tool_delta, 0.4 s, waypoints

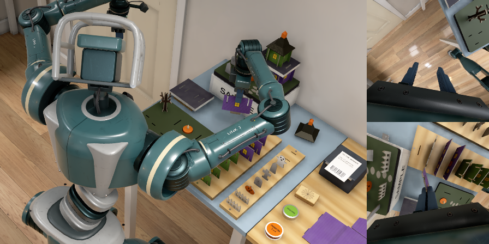R 295 1167 1289, 0 100 0, -16 0 -99, 2. L -128 1122 1506, 0 100 -1, -1 -1 -100, 48. Base. Camera 1320, 6 71 70, 100 -9 0

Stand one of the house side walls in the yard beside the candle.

R406510519500500449498 L500500500 B500500500
